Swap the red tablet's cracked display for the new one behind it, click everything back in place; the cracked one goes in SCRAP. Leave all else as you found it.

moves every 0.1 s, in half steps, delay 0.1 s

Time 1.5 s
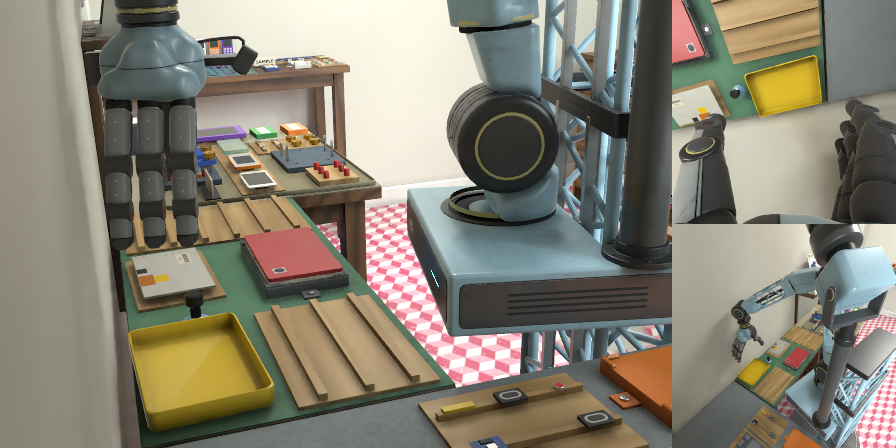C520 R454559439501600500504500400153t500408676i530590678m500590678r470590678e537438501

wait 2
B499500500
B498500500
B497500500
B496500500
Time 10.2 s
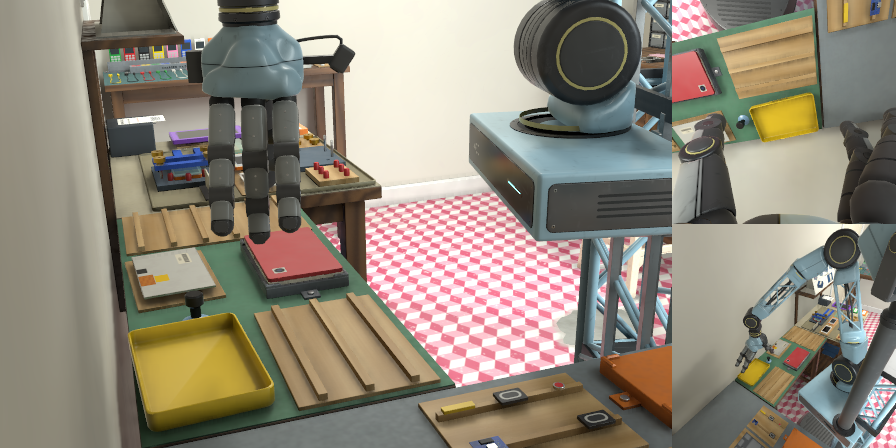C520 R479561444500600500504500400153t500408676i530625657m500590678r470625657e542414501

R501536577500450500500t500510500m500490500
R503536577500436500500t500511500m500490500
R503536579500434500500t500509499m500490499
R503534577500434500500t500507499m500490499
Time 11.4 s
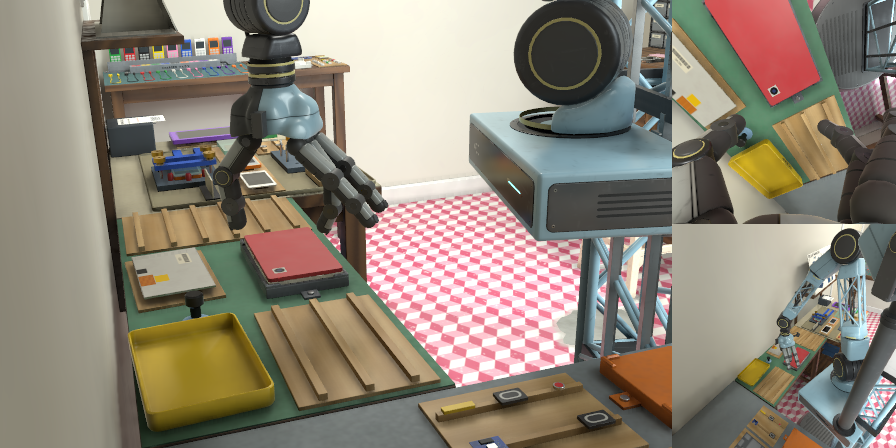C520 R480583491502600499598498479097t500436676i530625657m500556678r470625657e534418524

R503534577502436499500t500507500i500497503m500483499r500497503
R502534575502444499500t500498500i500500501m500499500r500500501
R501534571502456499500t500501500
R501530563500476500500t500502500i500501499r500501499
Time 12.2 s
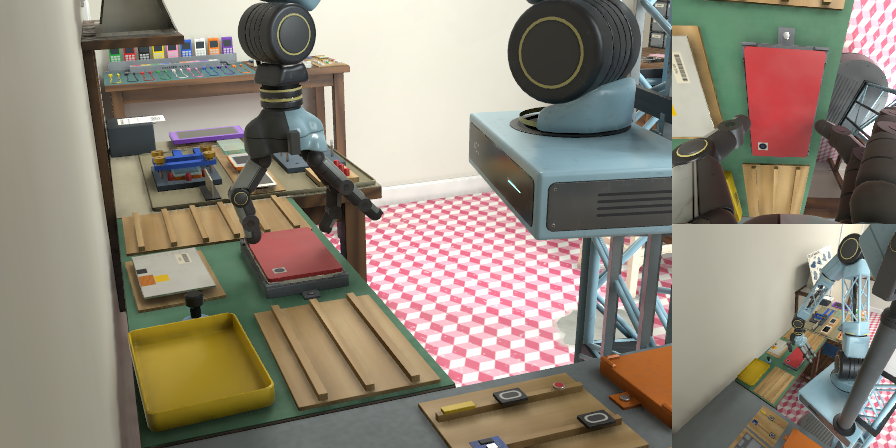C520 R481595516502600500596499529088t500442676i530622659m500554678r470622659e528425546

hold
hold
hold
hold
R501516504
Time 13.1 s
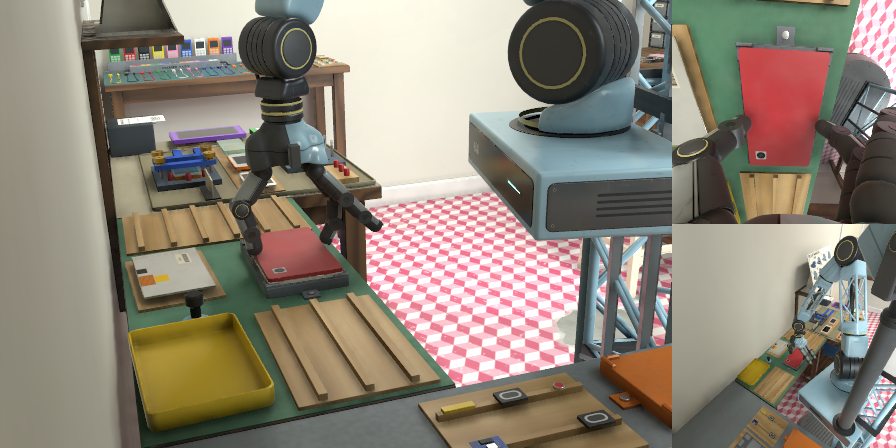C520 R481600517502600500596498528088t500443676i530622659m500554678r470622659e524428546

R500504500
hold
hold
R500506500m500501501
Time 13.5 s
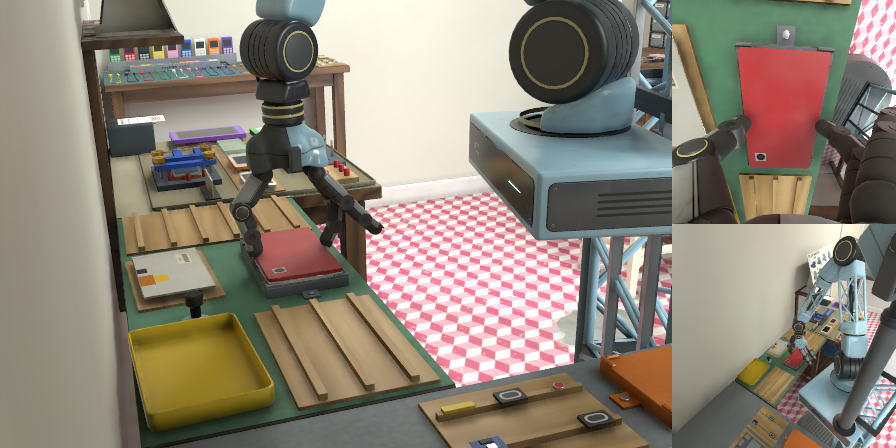C520 R481600517501600501596499528088t500443676i530622659m500554678r470622659e523428546

R500508500
hold
hold
R501508502t500504500i500502498m500497500r500502498
Rt500505500m500495500
hold
Rt500505500
Rm500495500
Rt500506500
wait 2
R503508501
Rt500502500m500498500
Rt500516500i500501499m500477498r500501499
Rt500530496i500498502m500456491r500498502
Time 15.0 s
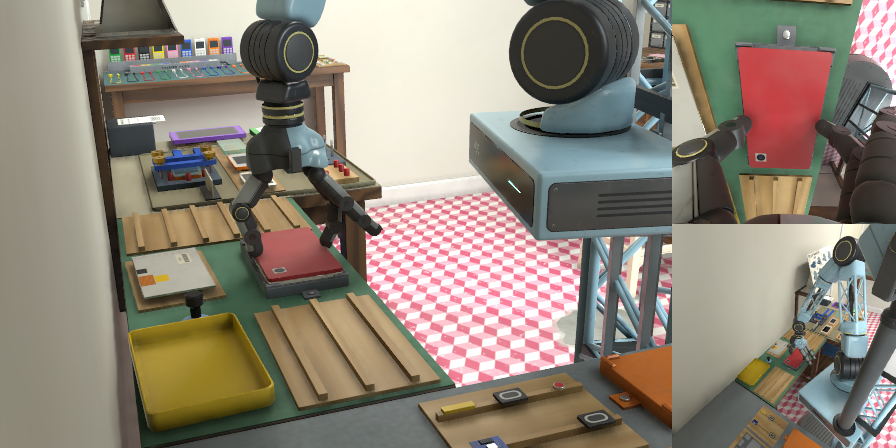C520 R480601517501600501596499528087t500444675i530621660m500554678r470621660e523428545

Rt500542492i500494505m500442482r500494505
Rt500539490i500492506m500445481r500492506
R498506501t500541490i500491506m500444480r500491506
R500502500i500493505m500443480r500493505
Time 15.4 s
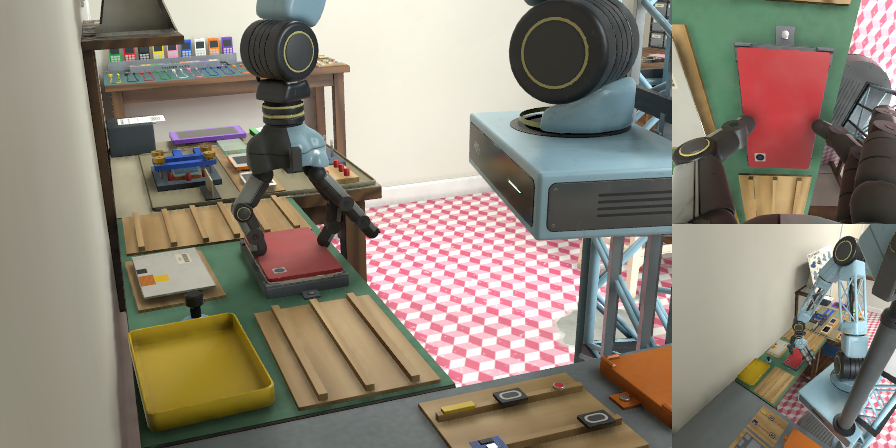C520 R481601517501600501596499528078t500448675i530614666m500549678r470614666e523428546

R500498500i500492505r500492505
R500496500i500492505r500492505
R500494500
R500492500i500495503r500495503
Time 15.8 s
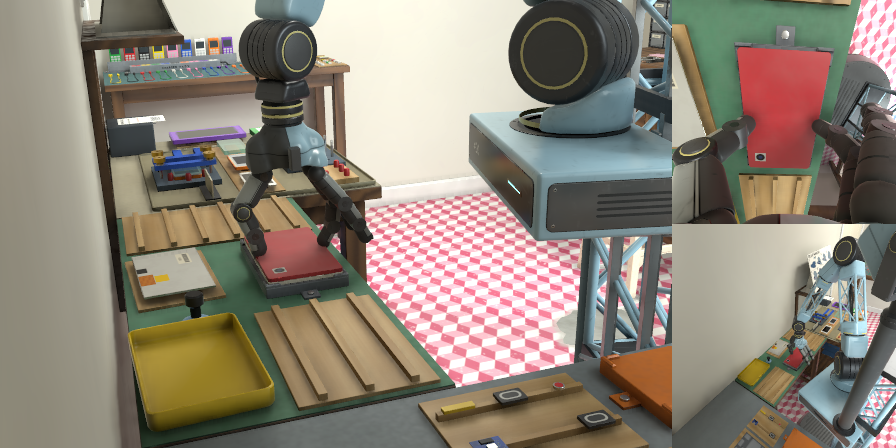C520 R481600517502600501596498528078t500449675i530605672m500549678r470605672e523428546

R500492500i500496502r500496502
R500496500
R500496500
R500496500i500497501r500497501
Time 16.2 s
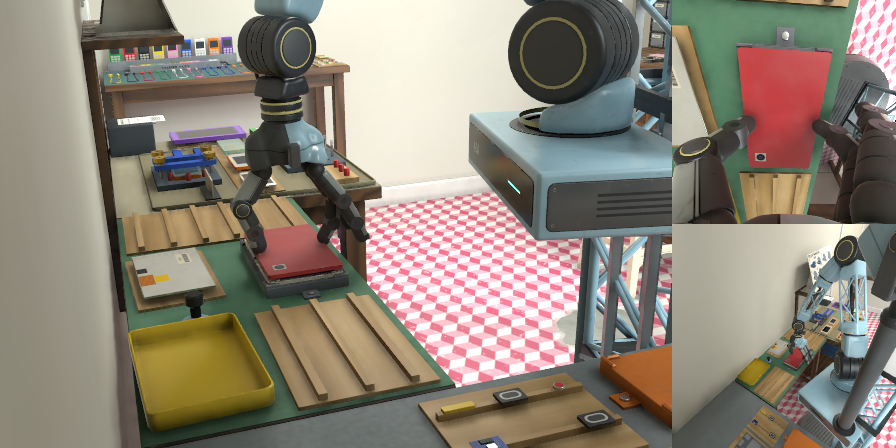C520 R481599517502600501596498528078t500449675i530600674m500550678r470600674e524427546

R500496500
R500496500
R500494500i500497501r500497501
R500494500
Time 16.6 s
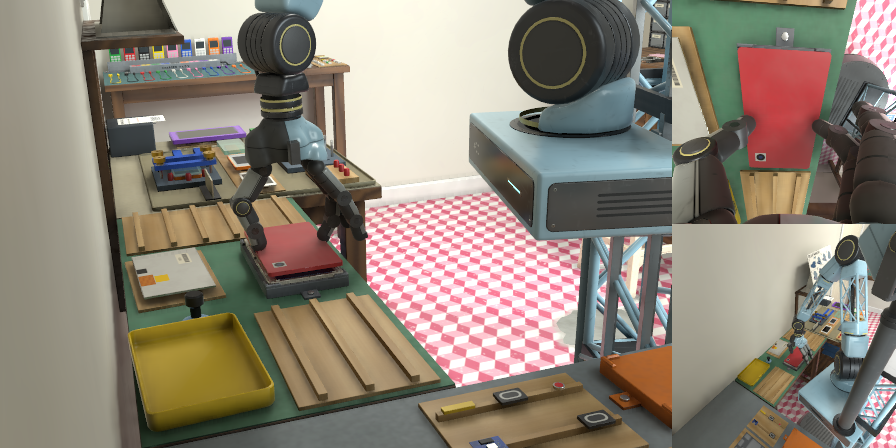C520 R481598517502600501596498528078t500449675i530597675m500550678r470597675e525427546

R500492500
R502490499
R500488500
R500486500
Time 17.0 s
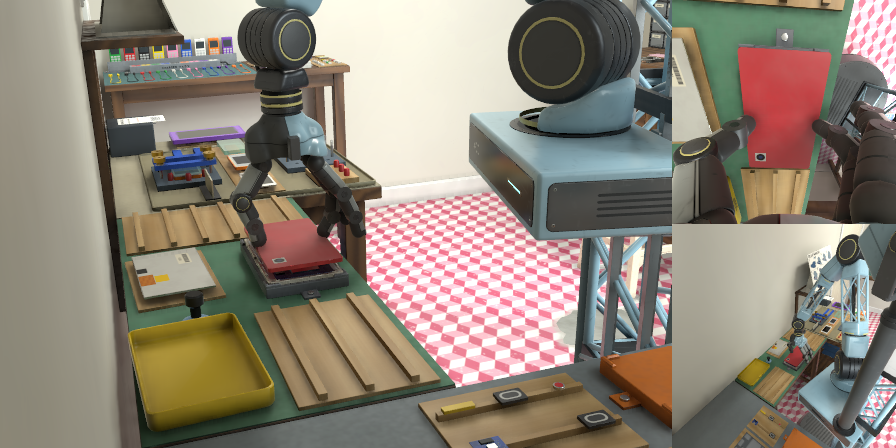C520 R481596517502600501596498528078t500449676i530595676m500549678r470595676e527426546

R501488502
R500492500
R500498500
hold
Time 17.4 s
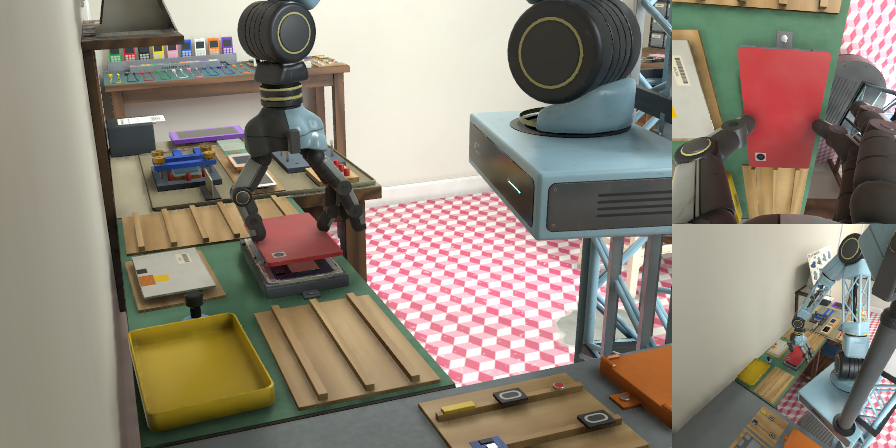C520 R481594517502600501596498528078t500448676i530595676m500549678r470595676e529425546

hold
R490498530t500536491i500499500m500449484r500499500
R481496560t500533493m500454487
R474496585t500530494m500458489
R470494593t500528494m500460490
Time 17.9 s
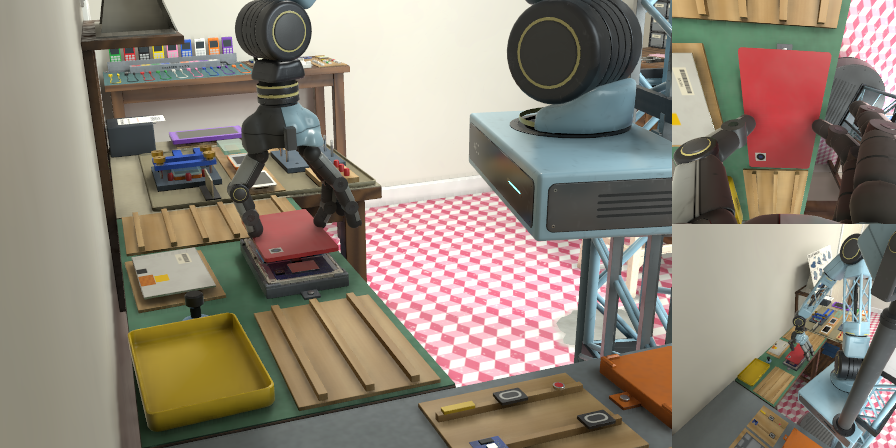C520 R479594522502600501596498528078t500448676i530594676m500550678r470594676e530425550

R472494590t500527495m500462491
R474496584t500526495m500463492e519518555
R474496579t500525495m500464492e522528573
R474496579m500465492e530540591
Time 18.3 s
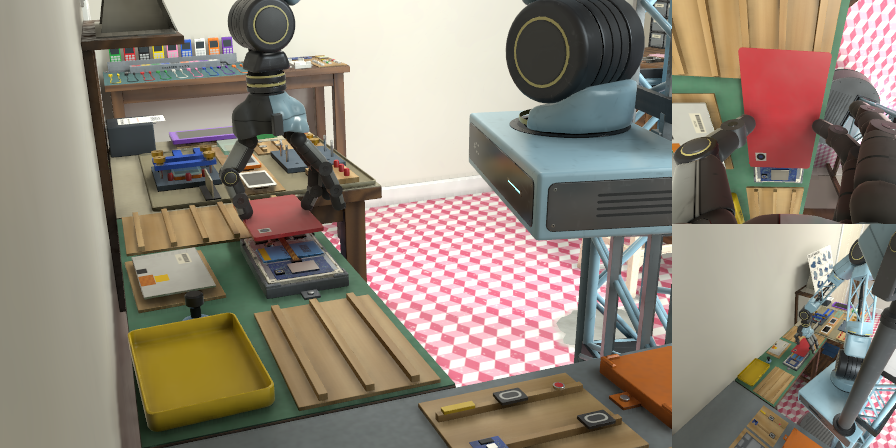C520 R473593541502600500596498528079t500448676i530594676m500550678r470594676e535429561

R474494584t500524496e538550603
R472496586m500466493e543562610
R471496589t500523496e546574614
R472506586e540584609
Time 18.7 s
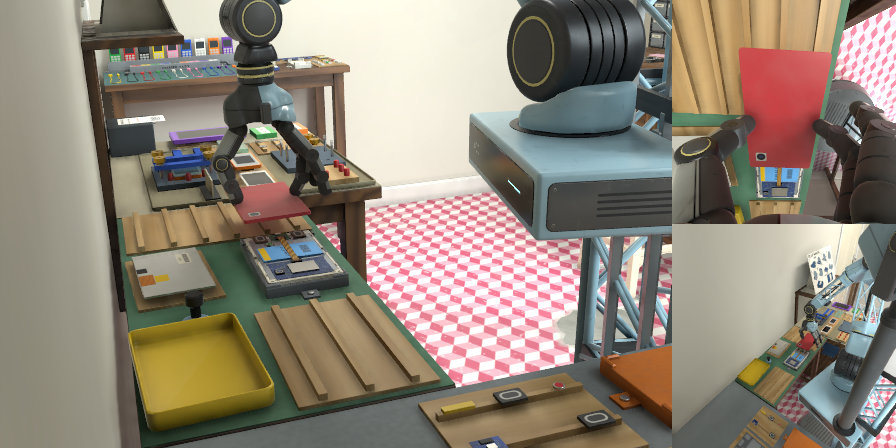C520 R468592558502600500596498528079t500448676i530594676m500550678r470594676e542439582

R474518579e533588599
R483536553e509572569
R491548526
R497544503
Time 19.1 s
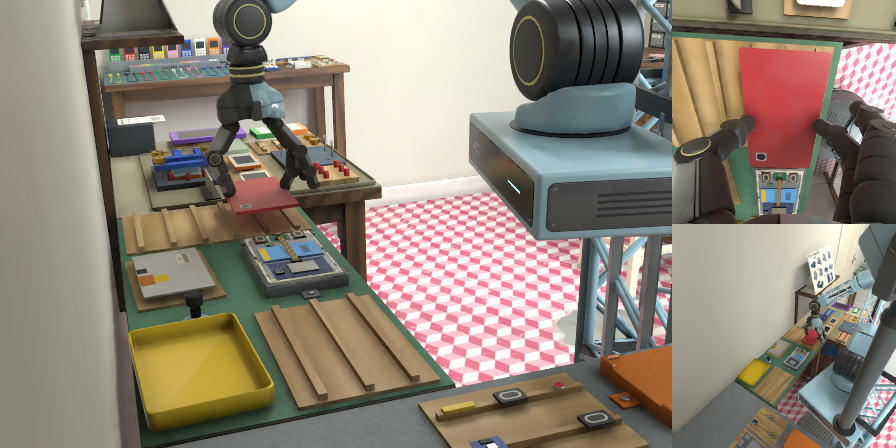C520 R463595574502600500596498528079t500448676i530594676m500550678r470594676e549456602

R499532498
R502516499
R502506499
hold
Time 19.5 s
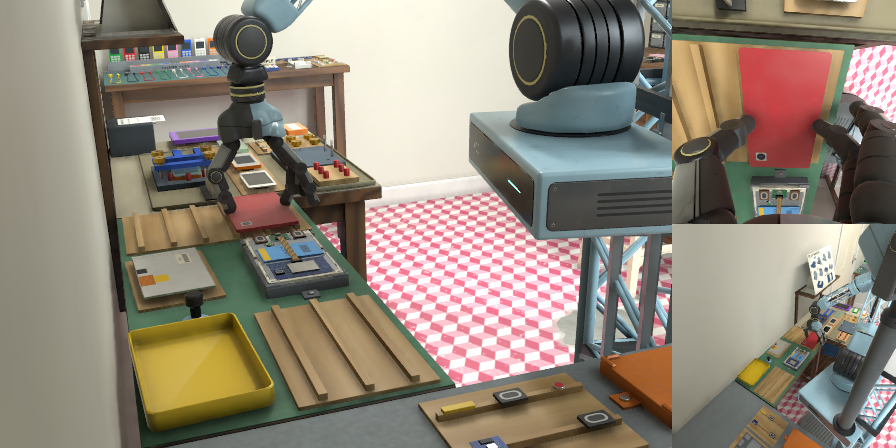C520 R463602575502600500596498528079t500448676i530594676m500550678r470594676e545460604

hold
Rt500513499m500481498
R500500500t500501500m500498500
Rt500499500m500501500
Rt500499500
R499500498t500498500m500502500
R499498498m500502500
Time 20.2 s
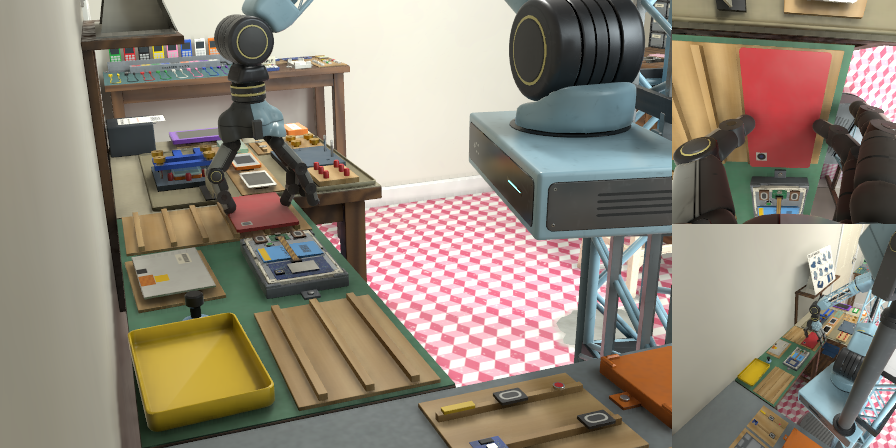C520 R463602575502600501596498528080t500448676i530594676m500551678r470594676e546460604

R500496500t500493501i500502499m500505500r500502499
R500492500t500482501i500514493m500511500r500514493
R499478498t500482500i500517491m500513500r500517491
R500468494i500521488r500521488
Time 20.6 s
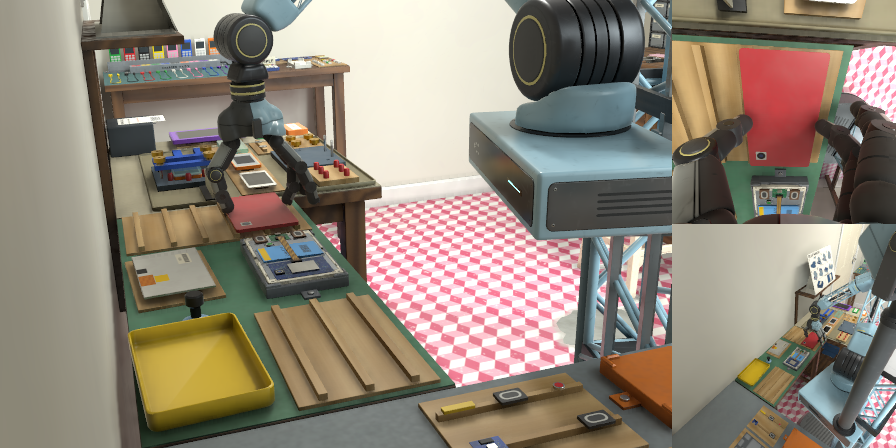C520 R463601575502600501596498528091t500442677i530597675m500556679r470597675e546459604

R502470480i500515490r500515490
R503480468t500498499i500513491r500513491
R502490472i500508493r500508493
Rt500502499i500506495r500506495
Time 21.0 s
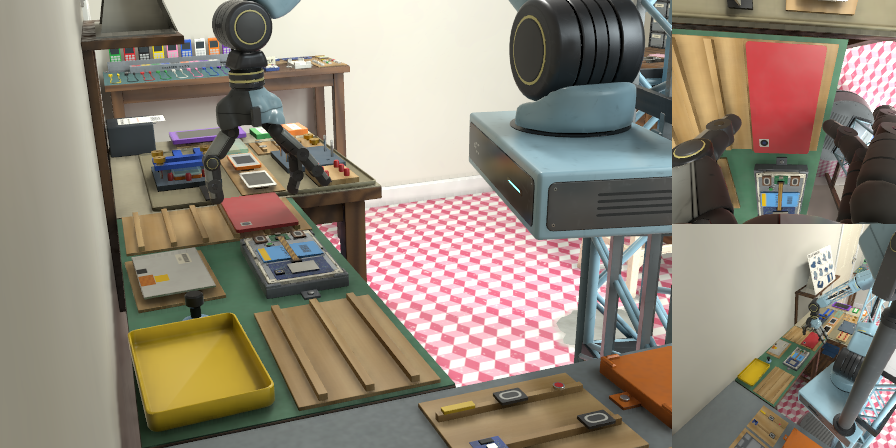C520 R463596571502600501596498528114t500428677i530619662m500565679r470619662e547455601

Rt500502500
Rt500503500
R501498496
R505484482t500505500m500496500e507492496
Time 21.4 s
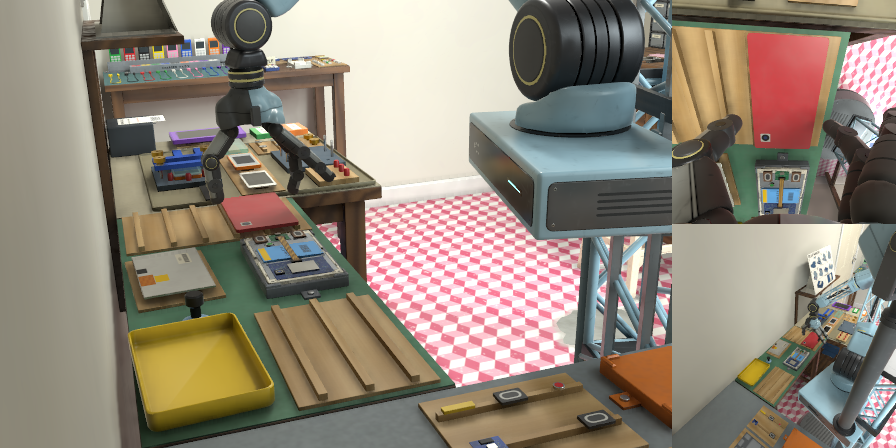C520 R463596570502600501596498528112t500430676i530625657m500565679r470625657e547455600

R512470463t500508500m500493500
R522472435t500511500m500490500
R529488410t500510500m500489500
R532498400498500501500m500489500
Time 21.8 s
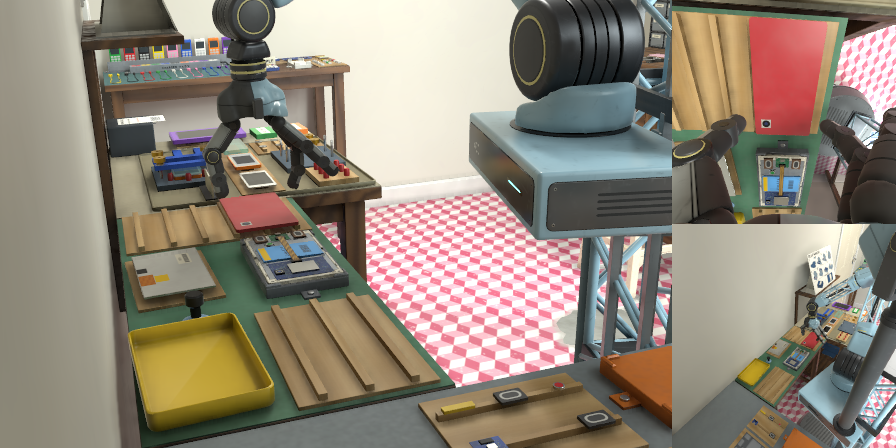C520 R465591562502600501596498528099t500437676i530625657m500559678r470625657e548450597

R532500400t500505500m500489497e479476465
R534500401t500506500m500489492e474478464
R532500400t500507500m500489488e469478461
R532500400498500501500t500508498m500489484e466478458
